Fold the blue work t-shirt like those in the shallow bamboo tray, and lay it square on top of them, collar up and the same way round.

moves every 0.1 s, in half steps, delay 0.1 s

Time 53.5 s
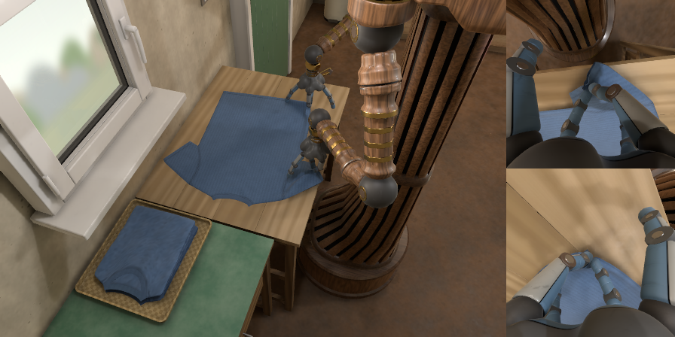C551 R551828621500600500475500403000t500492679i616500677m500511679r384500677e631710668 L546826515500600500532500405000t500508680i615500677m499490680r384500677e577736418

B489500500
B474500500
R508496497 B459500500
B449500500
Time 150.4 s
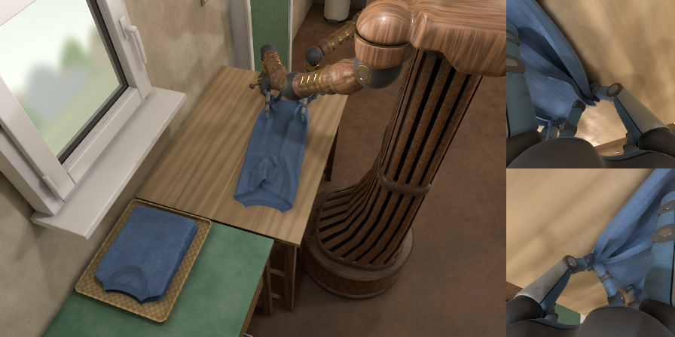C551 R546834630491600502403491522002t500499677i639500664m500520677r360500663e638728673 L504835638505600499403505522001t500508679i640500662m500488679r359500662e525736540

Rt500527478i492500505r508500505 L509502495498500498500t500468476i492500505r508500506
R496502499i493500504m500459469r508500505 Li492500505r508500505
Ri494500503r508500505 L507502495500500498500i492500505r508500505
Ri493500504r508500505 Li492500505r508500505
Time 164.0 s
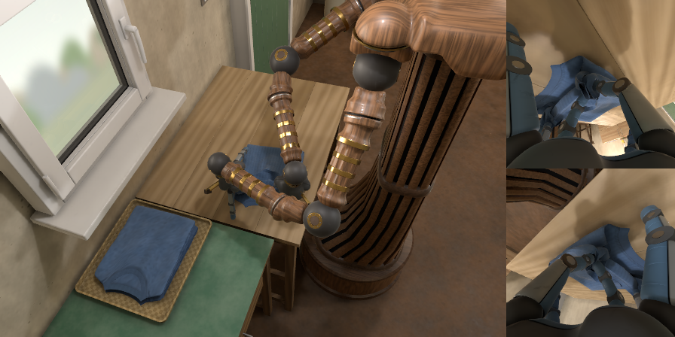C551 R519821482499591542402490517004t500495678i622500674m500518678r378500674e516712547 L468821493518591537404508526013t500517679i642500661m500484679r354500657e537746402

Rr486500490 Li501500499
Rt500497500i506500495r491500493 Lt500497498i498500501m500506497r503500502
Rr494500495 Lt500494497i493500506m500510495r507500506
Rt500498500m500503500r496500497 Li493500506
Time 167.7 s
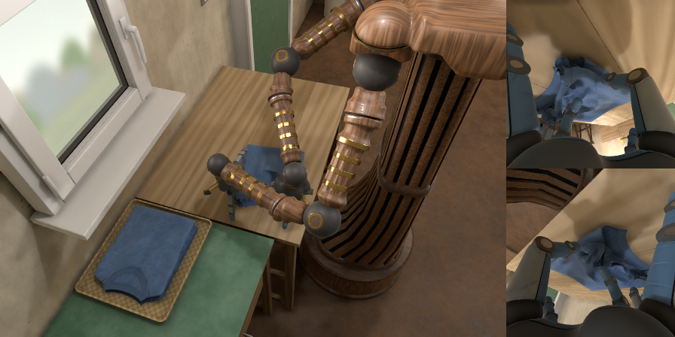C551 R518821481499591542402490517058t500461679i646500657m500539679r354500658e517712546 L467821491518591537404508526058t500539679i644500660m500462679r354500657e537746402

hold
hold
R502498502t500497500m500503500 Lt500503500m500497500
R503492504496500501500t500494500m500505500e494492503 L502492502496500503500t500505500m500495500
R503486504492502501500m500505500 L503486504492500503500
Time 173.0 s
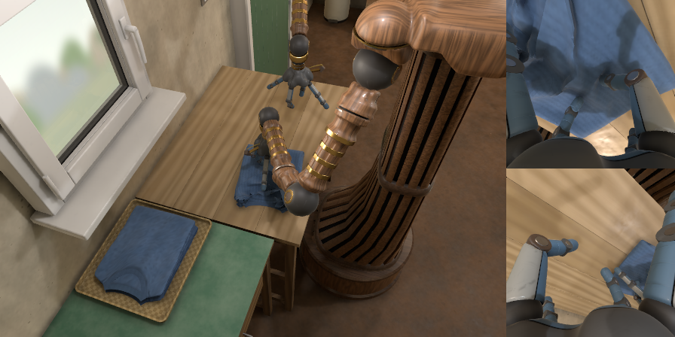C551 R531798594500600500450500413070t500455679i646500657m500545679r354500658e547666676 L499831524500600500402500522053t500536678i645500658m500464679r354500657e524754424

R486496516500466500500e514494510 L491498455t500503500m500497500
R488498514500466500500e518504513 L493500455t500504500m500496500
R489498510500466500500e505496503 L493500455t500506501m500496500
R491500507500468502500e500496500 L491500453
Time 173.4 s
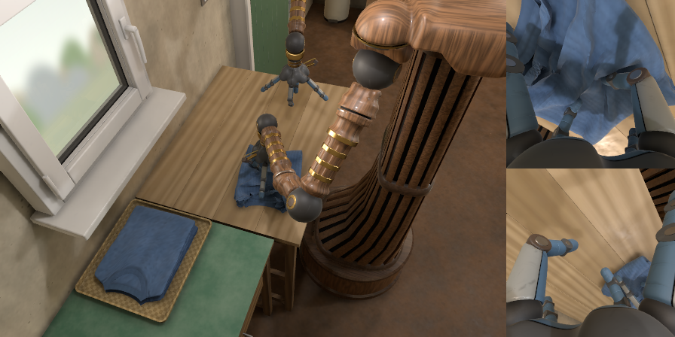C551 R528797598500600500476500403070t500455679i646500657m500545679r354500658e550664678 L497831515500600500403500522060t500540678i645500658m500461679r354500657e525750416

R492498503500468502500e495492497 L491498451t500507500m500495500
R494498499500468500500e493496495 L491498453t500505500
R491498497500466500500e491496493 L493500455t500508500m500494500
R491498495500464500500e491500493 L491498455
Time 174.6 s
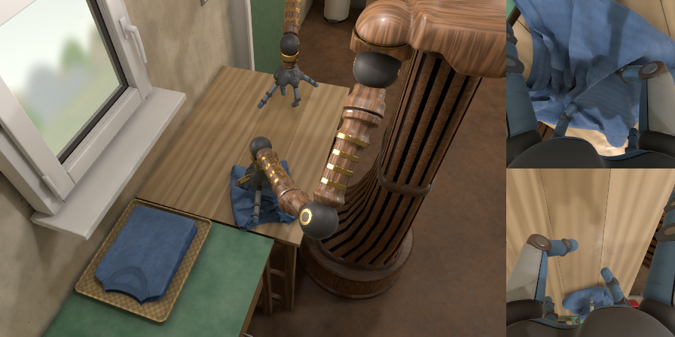C551 R522797596500600500546500411070t500455679i646500657m500545679r354500658e545662675 L491831485500600500403500522101t500562678i645500658m500442679r354500657e533736394

R501500496500490500500 L494498462t500505500m500491500
R502500498500494500500 L495498464t500504500m500492500
R502498498500496502500 L493494469t500502500m500498500
L496486472t500493500i497500503m500511499r503500503e508488485
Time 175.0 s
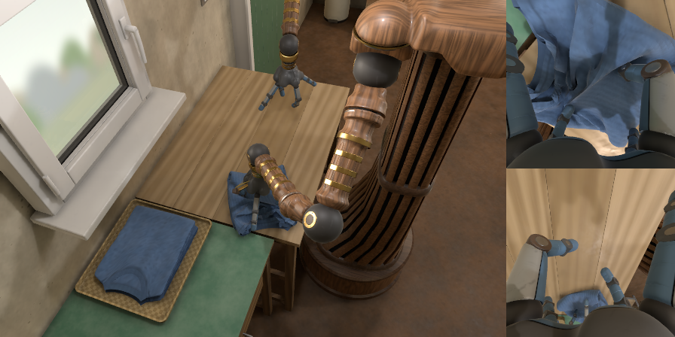C551 R522797595500600500552500415070t500455679i646500657m500545679r354500658e543661673 L489830477500600500403500522114t500567678i645500658m500433679r354500657e535731389

R502500500500498500500 L496476476t500484498i493500506m500524496r505500505
L497470478t500476495m500535491r508500506
R502498500 L497466480t500481496i492500506m500526494r508500506
L499462482t500490499i492500506m500511499r508500506
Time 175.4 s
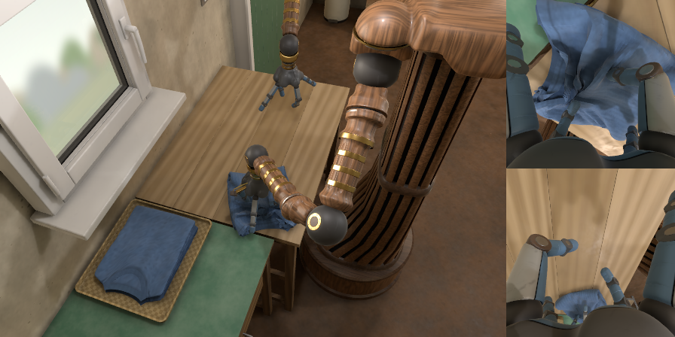C551 R522797594500600500554500416070t500455679i646500657m500545679r354500658e542661673 L487825472500600500402500522068t500548675i639500663m500460673r360500663e537728385

L500456484t500509504i507500494m500481507r492500494
L498452484t500518505i510500492m500473507e502478486
L498446488t500519503m500473504e502480488
L500446490t500512501
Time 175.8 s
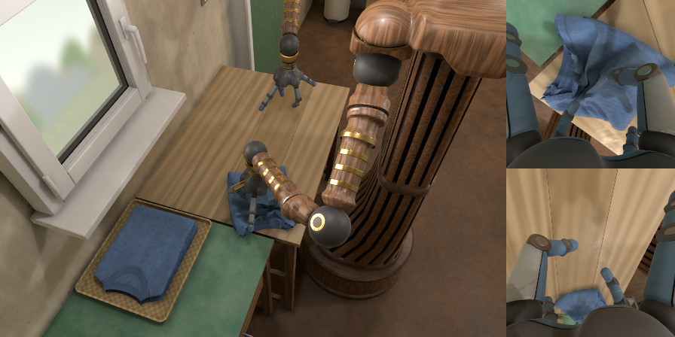C551 R522797594500600500554500416070t500455679i646500657m500545679r354500658e542661673 L487816468500600500402500522089t500556679i644500660m500447679r356500659e537722380

L501466496
L502488500
hold
hold
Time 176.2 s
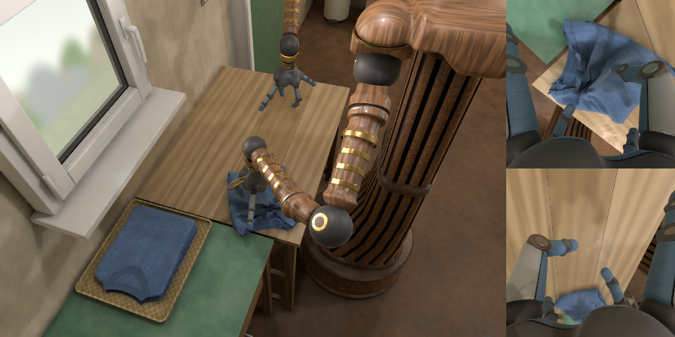C551 R522797594500600500554500416070t500455679i646500657m500545679r354500658e542661673 L487810467500600500402500522108t500564679i646500657m500436679r354500658e538719378

hold
hold
hold
R504500499
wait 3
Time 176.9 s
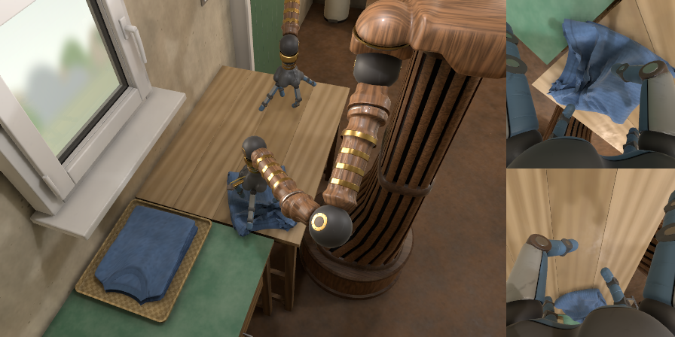C551 R522797594500600500553500416070t500455679i646500657m500545679r354500658e542661673 L486810467500600500402500522108t500564679i646500657m499436679r354500658e537719378

Rt500497501i498500501m500503501r502500501
Rt500482505i490500508m500519505r510500508
Rt500458505i478500515m500542505r522500515
Rt500448501i470500518m500553501r530500518
Rt500457496i473500514m500547495r527500514
Rt500475495
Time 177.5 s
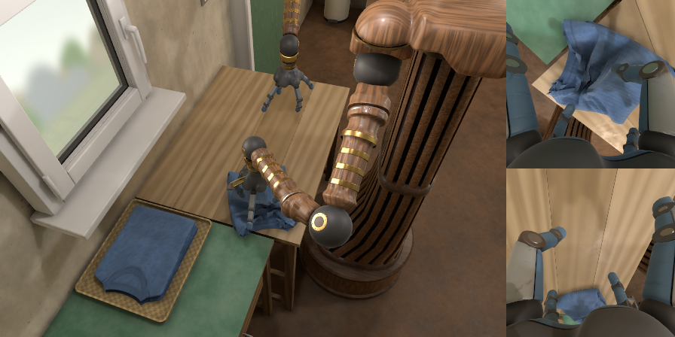C551 R522797594500600500553500416145t500416684i627500671m500581685r374500671e542661673 L487810467500600500402500522108t500564679i646500657m500436679r354500658e537719378

Rt500487496
hold
hold
Rt500501500m500501500
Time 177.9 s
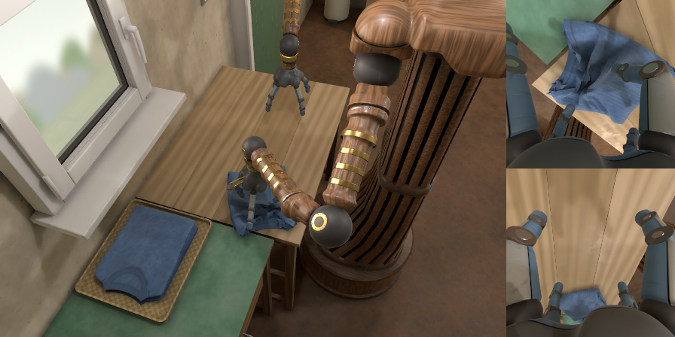C551 R522797594500600500553500416196t500390679i611500678m500609679r390500679e542661673 L486810467500600500402500522108t500564679i646500657m500436679r354500658e537719378

Lt500502501i498500502m500498501r501500501
Lt500514503i490500508m500487503r510500507
Lt500529503i477500515m501471503r522500515
Lt500535501i469500518m501463501r530500518
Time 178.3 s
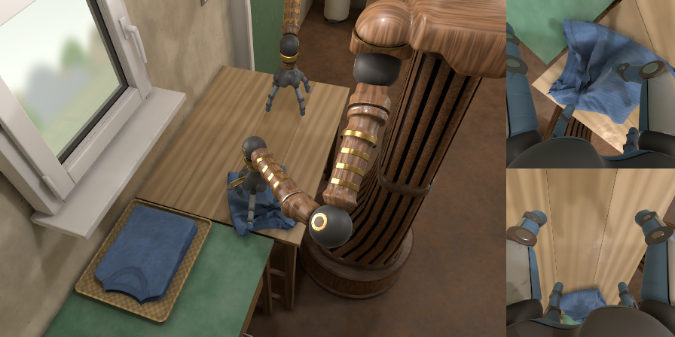C551 R522797594500600500553500416196t500391679i610500678m500610679r390500679e542661673 L486810467500600500402500522115t500568680i643500660m499433680r357500660e537719378

Lt500531497i474500513m500467497r526500513
Li484500507
Lt500510497
Lt500504499
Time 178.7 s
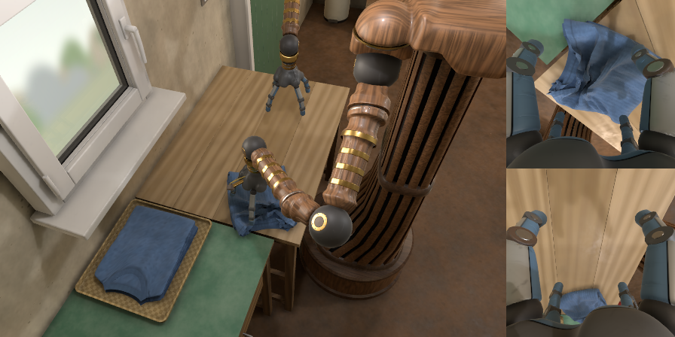C551 R522797594500600500553500416196t500391679i610500678m500610679r390500679e542661673 L486810467500600500402500522194t500607680i612500678m500394680r388500678e537719378

Lt500501500
hold
R499498494 L504498489498498500500t500497501i496500502m500503501r504500502
R495500482 L512498472496492501500t500491502i488500504m500511503r512500504
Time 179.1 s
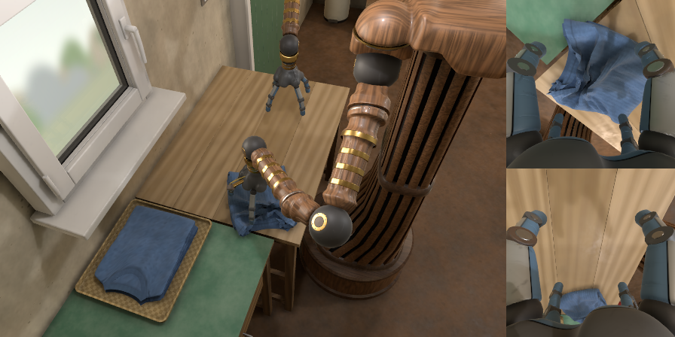C551 R522797594500600500553500416196t500391679i610500678m500610679r390500679e542661673 L486810467500600500402500522196t500610679i610500678m500391679r390500678e537719378

R491502469500498500500 L516500459496488501500t500495499i495500500m500505500r505500500
R488502461 L516502457496486501500t500498499
R484502458502496500500 L516502459494488501500t500500498i501500498m500500498r500500498
R481504452502494500500 L514502461494488501500t500498500i499500499r501500499e527498490
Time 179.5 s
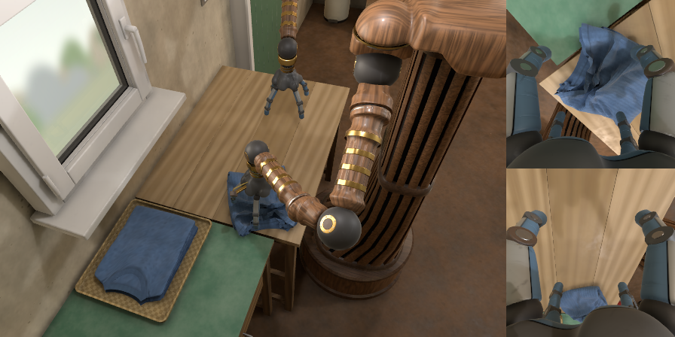C551 R520797588500600500554500416196t500391679i610500678m500610679r390500679e538664669 L489810459500600497401500514187t500604679i603500680m500398680r397500680e543716375

R475506441500494502500 L513502464496488501500t500492502i487500503m500513503r513500503e529500492
R470508432502492502500 L515504467496490501500t500498500i499500500m500501500r502500500e515488490
R466508424502488500500 L514504470496490501500t500497499i497500499m500503499r503500499e502476488
R461510415502488500500 L512504472496490499500t500499499m500500498r500500498e494474489
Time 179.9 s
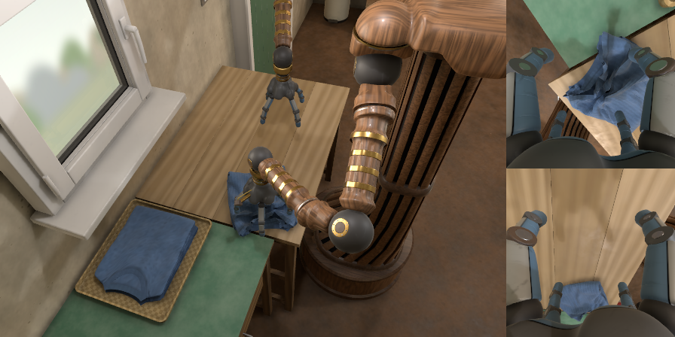C551 R514799576500600502558501419196t500391679i610500678m500610679r390500679e527668658 L492811451500600494400500506175t500599680i596500681m500404681r404500681e549715372

R459512413502488502500 L510504472496492499500t500497500i498500499m500502499r502500499e490472489
R458514411502486502500 L511506476496492501500t500496500i496500500m500503500r503500500e488472490
R458514409502486502500 L511506480496492501500t500495500i495500500m500505500r505500500e493480493
R458514409502488502500 L509506482496494501500i495500500r505500500
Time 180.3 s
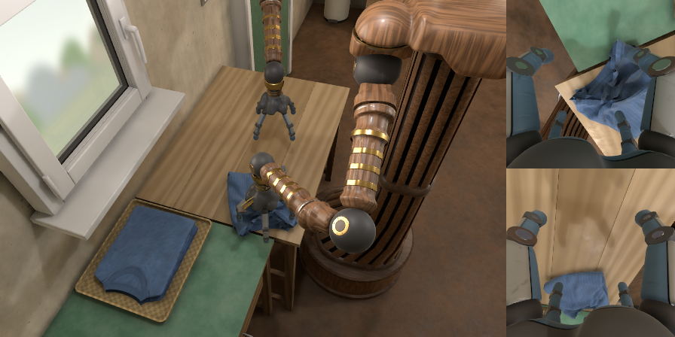C551 R504802556500600504566503425196t500391679i610500678m500610679r390500679e514674640 L493813444501600491400501499172t500596679i596500679m500405679r405500679e548708369

R463516413500488500500e465524414 L509508480496494501500t500497500i495500500m500505500r505500500
R465516416500488500500e471522415 L509512482498492500500t500498500i495500500m500505500r504500500e497490496
R468514422500490502500e476522419 L508514483498492500500t500493500i495500500m500505500r505500500e493490497
R474516431500492502500e483526428 L508516483496494501500t500497500i495500500m500505500r505500500
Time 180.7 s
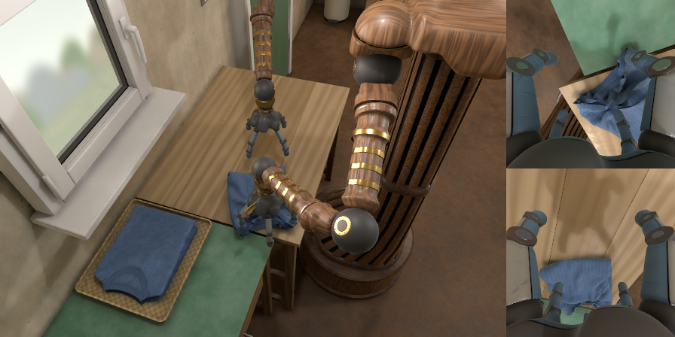C551 R495805537501600505573503432196t500391679i610500678m500610679r390500679e506679620 L495815440501599489400500493162t500592679i590500679m500410679r410500679e549706368

R477516439500492502500e486522431 L508518487498494500500t500493500i495500500m500505500r505500500
R483516442500494502500 L507520491498494500500t500498500i495500500m500505500r505500500
R485518444500494502500 L505520493498496500500t500493500i495500500m500505500r505500500
R486518446 L503520495498498500500t500498500i495500500m500504500r505500500
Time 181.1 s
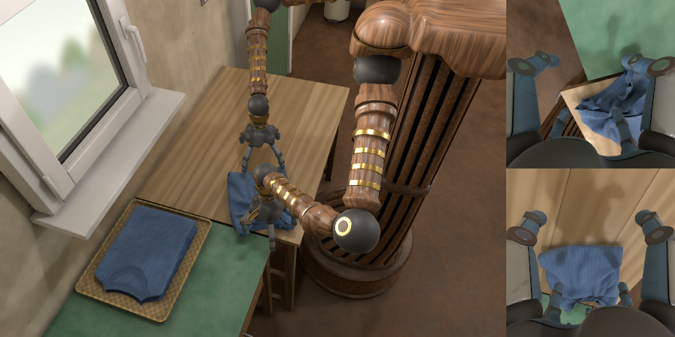C551 R490810522500600507577504436196t500391679i610500678m500610679r390500679e502683605 L496819437502599487401500488149t500585679i584500679m500416679r416500679e551708368

R488520449500496502500 L504524497t500493500i495500500m500505500r506500500
R489520453e500522447 L504526499t500498500i495500500m500505500
R492520461498498502500e501518453 L504526499t500497500i495500500m500505500r505500500
R496520472498498502500 L502526502t500498500
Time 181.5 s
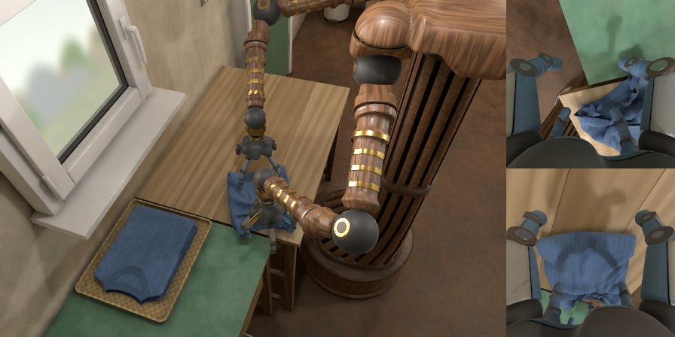C551 R486814511500600507579505438196t500391679i610500678m500610679r390500679e502689593 L496825436502599486401500487138t500580679i578500679m500422679r422500679e550710370

R498522484 L502524502t500497500
R500524490 L502518502t500497500
R503524493 L502512502t500497500i494500500m500506500r506500500
R504524497 L502510502t500492499i486500499m500514499r514500499
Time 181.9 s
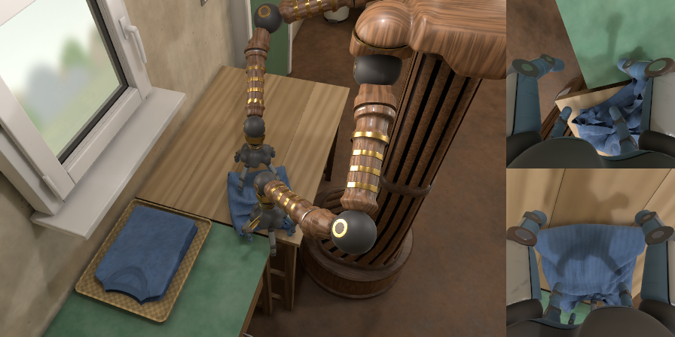C551 R485819506499600507579505439196t500391679i610500678m500610679r390500679e503693587 L496830436502599486401500487133t500577679i575500679m500425679r425500679e550712371

R504524497500500500500 L502506502t500499500i501500500m500499500r499500500
R504522497 L502504502i505500500m500495500
R502518500 L502502502r491500501
R502514502e503508491 L502502502t500501500m500497500r493500501
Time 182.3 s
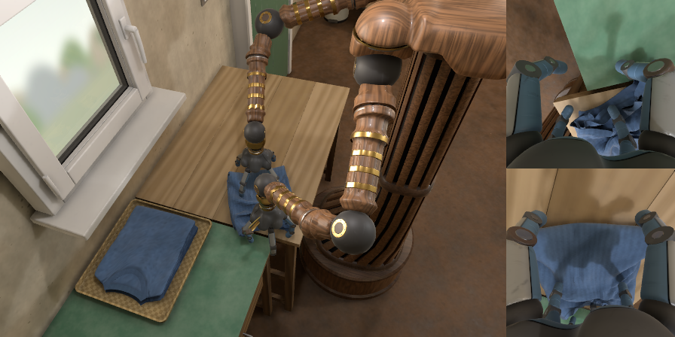C551 R485825505499600507579505439196t500391679i610500678m500610679r390500679e504697585 L497832436502599486401500487126t500574679i571500679m500428679r430500678e550713372

R502510502e500504490 Lr492500501
R500506502
R501504506 Lr492500500
R501502508 Lr491500500
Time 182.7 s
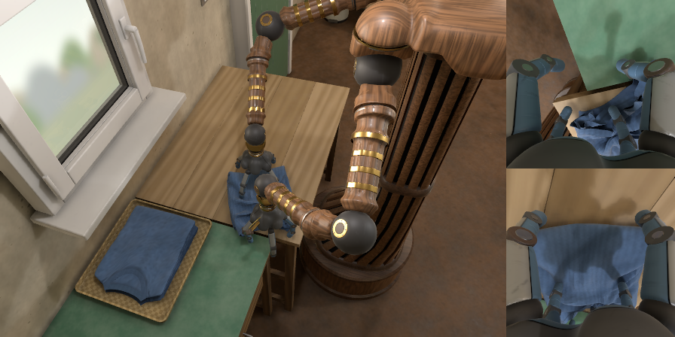C551 R485828505499600507579505439196t500391679i610500678m500610679r390500679e504698584 L497832436502599487401500487130t500575679i575500679m500425679r428500679e550713371

R502500512
R500498516 L502502502
R500498516 Lr493500501
R500498516
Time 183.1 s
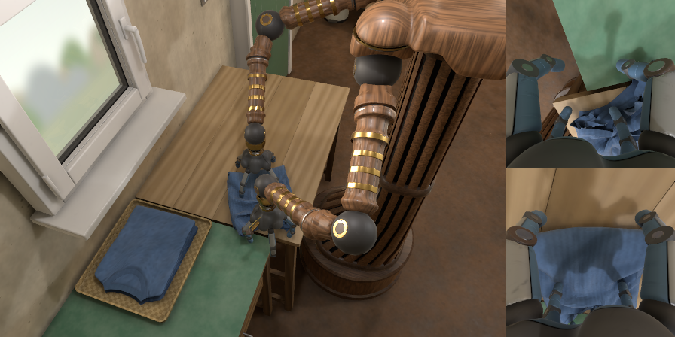C551 R485828507499600507579505439196t500391679i610500678m500610679r390500679e504698586 L496832436502599487401500488130t500575679i575500679m500425679r425500678e550713371

R501498518
R501498520
R501498520 Lr495501501
R499498520
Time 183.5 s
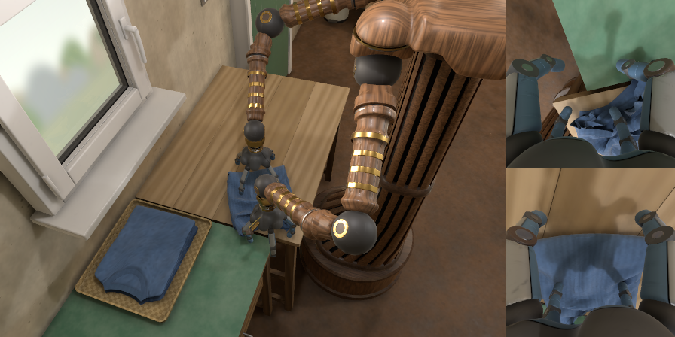C551 R485828511499600507579505439196t500391679i610500678m500610679r390500679e504698590 L496832436502599488401500488130t500575679i575500679m500425679r424500679e551713371

R499498520
R499498520 Lr496501501
R499498518e499494506
R499500518
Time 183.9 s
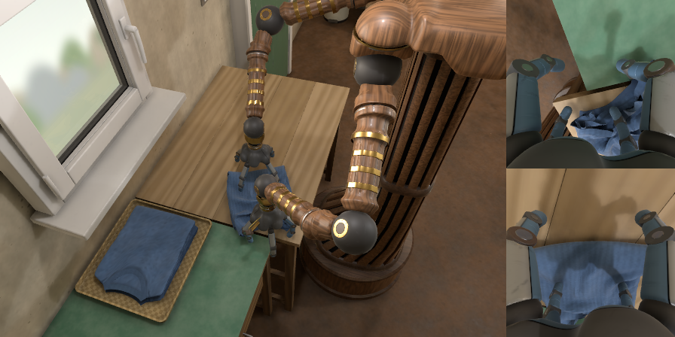C551 R484828515499600507579505439196t500391679i610500678m500610679r390500679e504698593 L496832436502599488401500488130t500575679i575500679m500425679r424500679e551713371

R498498516
R500498516 Lr496501500
R500498514
R502500512
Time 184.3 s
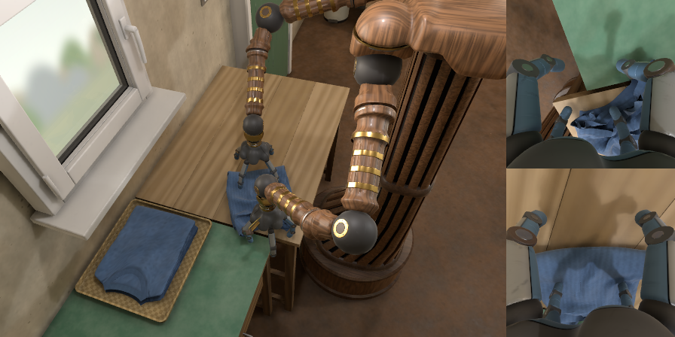C551 R484828518499600507579505439196t500391679i610500678m500610679r390500679e504696596 L496832436502599488401500488130t500575679i575500679m500425679r424500679e551713371

R501498510
R501498508 Lr497501500
R501498506
hold
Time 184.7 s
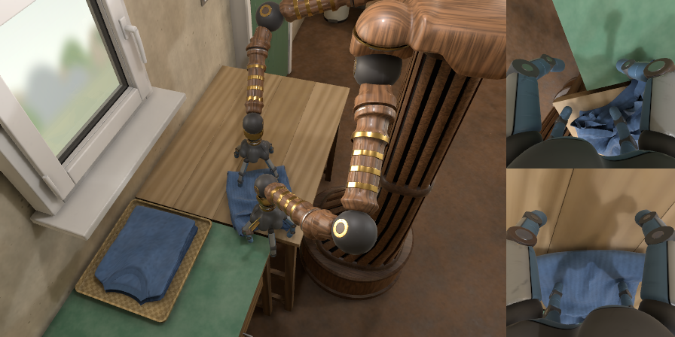C551 R483828520499600507579505439196t500391679i610500678m500610679r390500679e504696598 L496832436502599488401500488130t500575679i575500679m500425679r424500679e551713371

hold
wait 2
R501502504
R501504506 Lr498501501
R501504506
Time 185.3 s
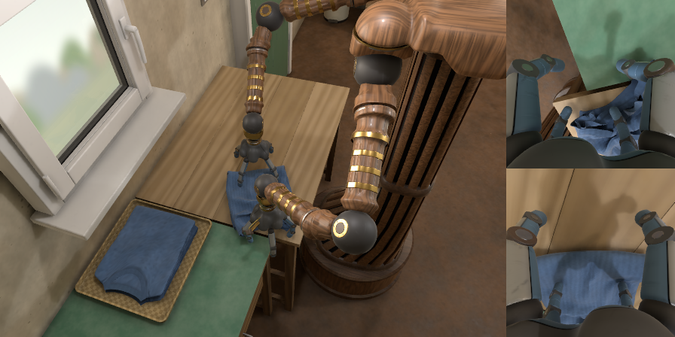C551 R483828521499600507579505439196t500391679i610500678m500610679r390500679e504696598 L496832436502599488401500488130t500575679i575500679m500425679r424500678e551713371

R501504506
R501502510
R502500512
R500500514
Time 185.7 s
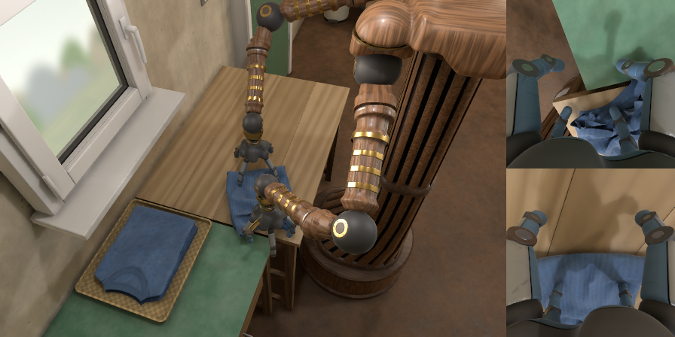C551 R483829522499600507579505439196t500391679i610500678m500610679r390500679e505697599 L496832436502599488401500488130t500575679i575500679m500425679r425500679e551713371

R500500516
R501498518
R501498518 Lr498500501
R500498516e499494506
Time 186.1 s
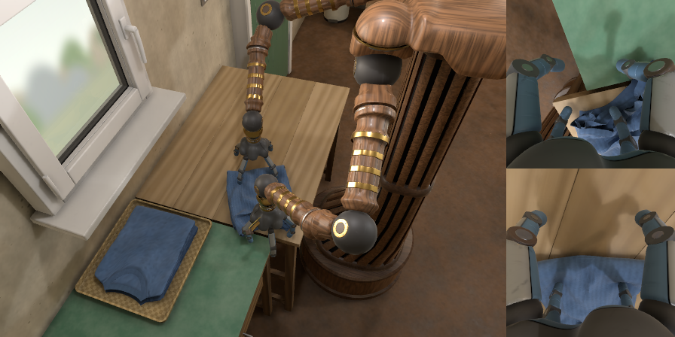C551 R483830526499600507579505439196t500391679i610500678m500610679r390500679e505697602 L496832436502599488401500488130t500575679i575500679m500425679r425500679e551713371

R500500514
R500500514
R502500512
R501498508
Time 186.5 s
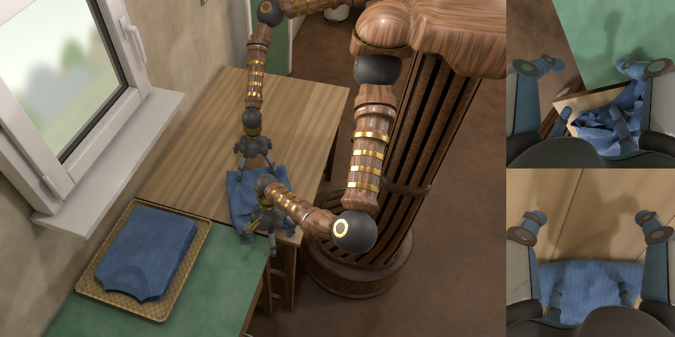C551 R482830529499600507579505439196t500391679i610500678m500610679r390500679e505696604 L496832436502599488401500488130t500575679i575500679m500425679r425500679e551713371

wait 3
Lr498501500
hold
hold
R502502502
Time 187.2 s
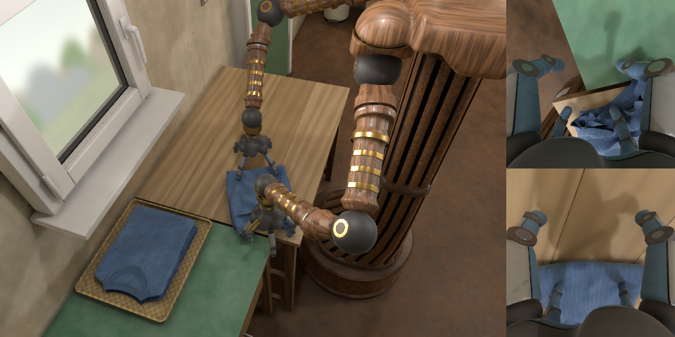C551 R482830530499600507579505439196t500391679i610500678m500610679r390500679e505696604 L496832436502599488401500488130t500575679i575500679m500425679r425500679e551713371

R501506504 Lr499501501
R501506508
R502504512
R500500514
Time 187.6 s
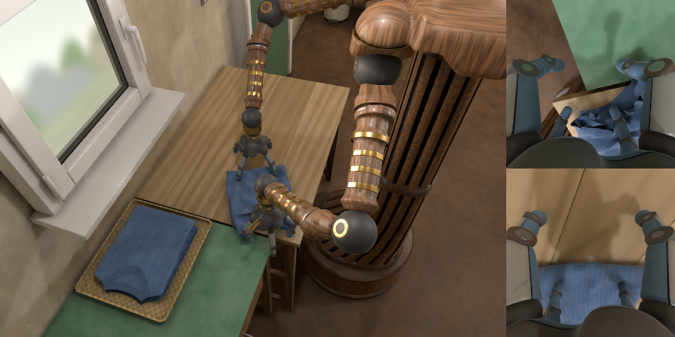C551 R482831530499600507579505439196t500391679i610500678m500610679r390500679e506696605 L496832436502599488401500488130t500575679i575500679m500425679r425500679e551713371

R500498514
R500498512
R500500512
R500500514
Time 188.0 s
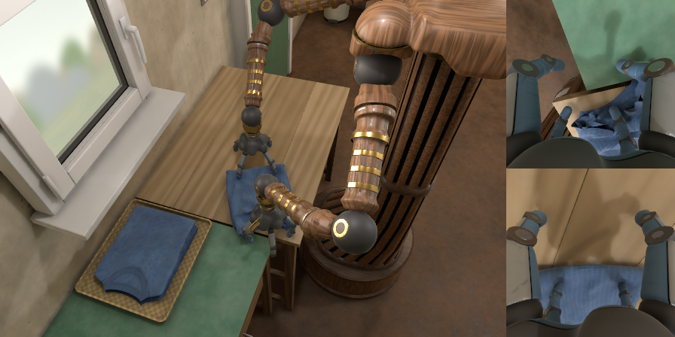C551 R482831533499600507579505439196t500391679i610500678m500610679r390500679e506696607 L496832436502599488401500488130t500575679i575500679m500425679r425500679e551713371

R500498514 Lr499501500
hold
Rm501499500
hold
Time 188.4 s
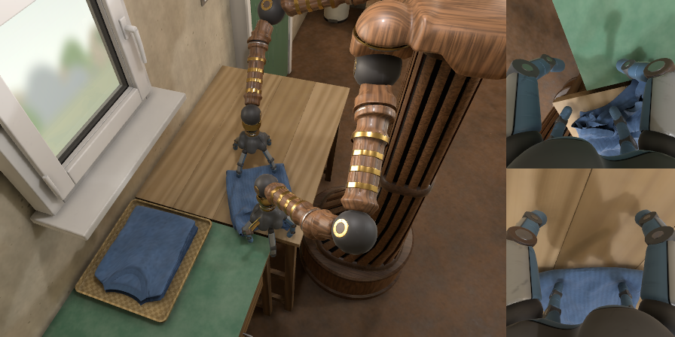C551 R481831535499600507579505439196t500391679i610500678m500610679r390500679e506696609 L496832436502599488401500488130t500575679i575500679m500425679r425500679e551713371

hold
hold
R502500502
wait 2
Rm500499501 Lr499500501
R502498502
R502486502 L502494498
R502472500e494478501 L504484497498498500500i499500500m500501500r500500501e502500500
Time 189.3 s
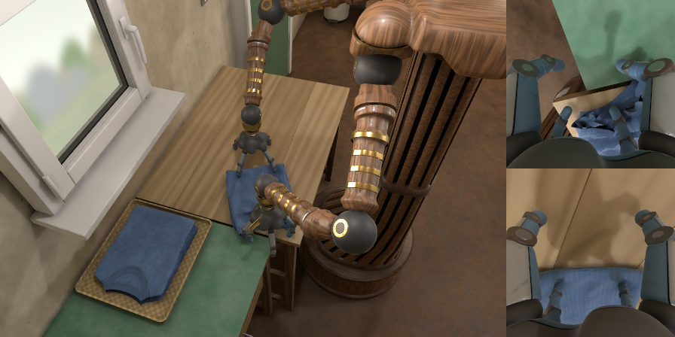C551 R481831535499600507579505439196t500391679i610500678m500610679r390500679e506696609 L496832436502599488401500488130t500575679i575500679m500425679r425500679e551713371

R504468497 L504476497498496500500t500499500r502500500e505494495
R503472495498500500500m500501499 L503470495500496500500t500498500i498500500m500502500r501500499e491474491
R506476483 L505466491502496500500i497500500m500503500r502500499e492462485
R507478467498500498500 L506462487502496502500t500493500i489500500m500511500r509500500e506464483
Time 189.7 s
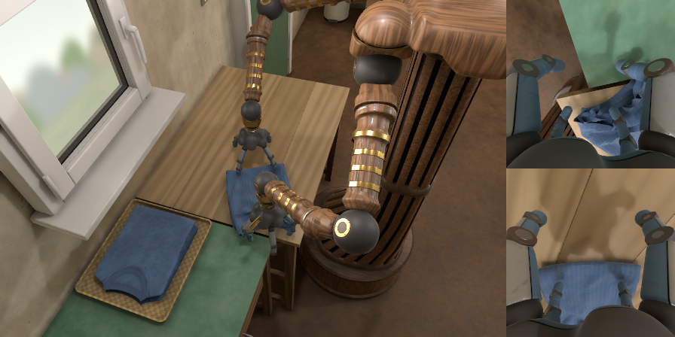C551 R482825534499600506579505439196t500391679i610500678m500609679r390500679e505691610 L497827435502599488401500485128t500574679i574500679m500427679r426500679e551710370

R509480442496498499500 L509458482504496501500t500497500i498500500m500502500r503500500e505450479
R511482424 L511452478504494501500t500493499i491500499m500509499r510500499e496432476
R514486415496500501500 L513450476506494501500t500499500i501500500m500499500r501500500e505430477
R516492415496500501500 L513452478506494501500t500498500i499500500m500501500r501500500e509434480
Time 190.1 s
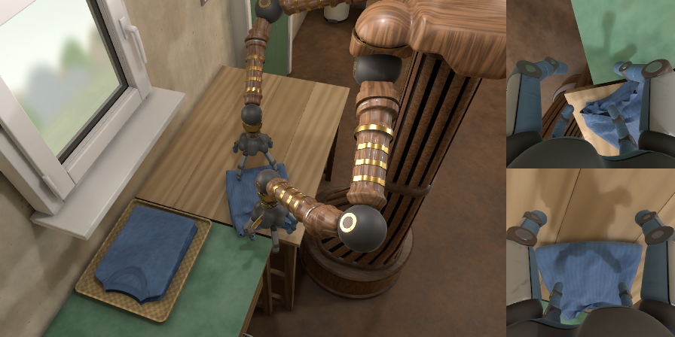C551 R483821520500600504580503439196t500391679i610500678m500610678r390500679e504691603 L498818431501600491402499481114t500568678i566500678m500434678r433500678e552699365

R516498415494500501500 L513454482504494499500i502500501m500498501e508444485
R514504417494500501500 L514458488504494499500t500498500i499500500m500501500r501500500e504446487
R512510417 L513464494504494501500t500497500i495500500m500505500r505500500e504450489
R512514419496500499500 L512468496504496501500t500499500i498500500m500502500r502500500e499450492
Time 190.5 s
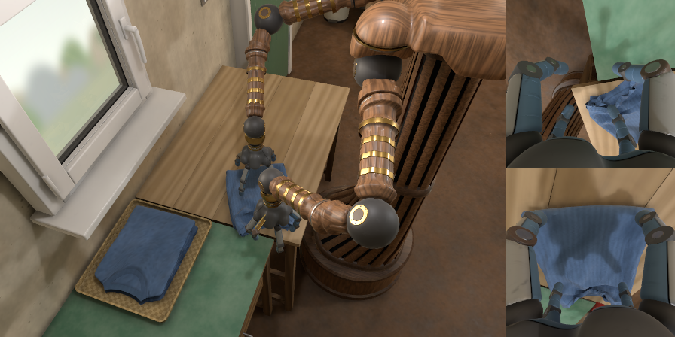C551 R486821501500600501579501439196t500391679i610500678m500610678r390500679e503694590 L501808427501600494403500477114t500566679i567500679m500433679r433500679e555685361

R512518431 L512470498504496499500t500497500i495500500m500505500r505500500e499458494
R509518450496500501500 L512470498504496499500t500491498i488500498m500512498r512500498e495456497
R508520474 L512472502t500499500i498500500m500502500r502500500e495460497
R505522491 L514472502502496500500t500494499i492500499m500508499r508500499e504470497
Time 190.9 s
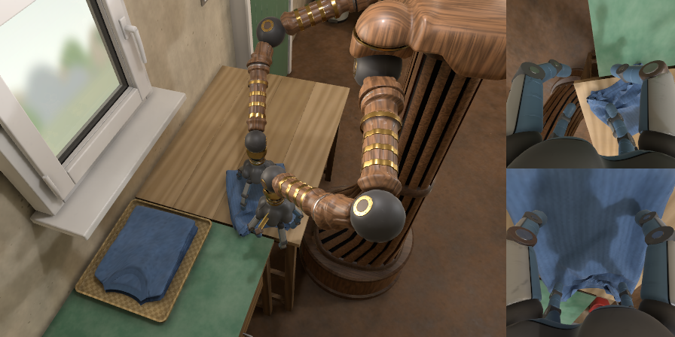C551 R488825487501600499579498439196t500391679i610500678m500610678r390500679e505699576 L503802426501600497403500474099t500560678i558500678m500442678r442500678e555675360

R502522498498500502500 L512474502502496502500t500501501i504500501m500496501r497500501e508470497
R502520500 L510476500502496502500t500499501i502500501m500498501e502466498
R502516502 L510482500502498500500t500501501r497500501e500474498
R502512502 L508484501502498500500e502478498
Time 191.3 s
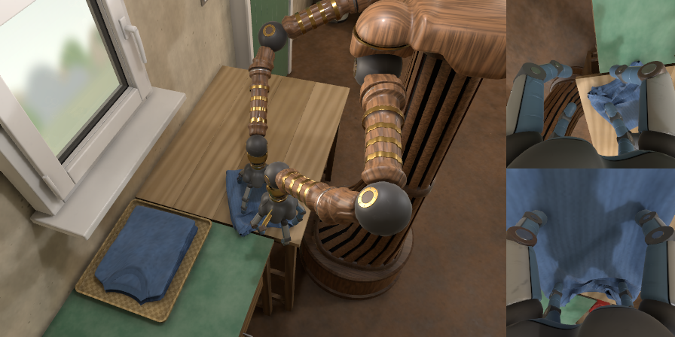C551 R488830487500600498579499439196t500391679i610500678m500610678r390500679e506703574 L505797426500600499404500471100t500560679i559500679m500441679r441500679e557668359

R502508502 L506486501502498500500e498482500
R502506502 L504490501e488480502
R502504502 L504496501e484482502
R502504502
